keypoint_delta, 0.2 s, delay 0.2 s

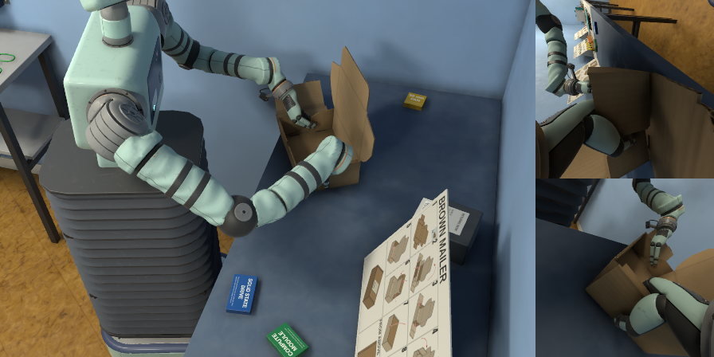R 100 1149 1137, 10 99 -3, -16 5 99, 8, tips 12 32 102, 16 52 105, 4 53 104. L 80 1136 1366, 74 67 5, -6 -1 100, 0, tips 13 -33 103, 16 -43 105, 4 -41 104. Base. Camera 1173, -3 70 71, 100 4 0

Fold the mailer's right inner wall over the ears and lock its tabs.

R502500489496502527499498511t503521491i500482492m500493497 L500501500500499504501499495t502475487i501515493m501516488 B500500500
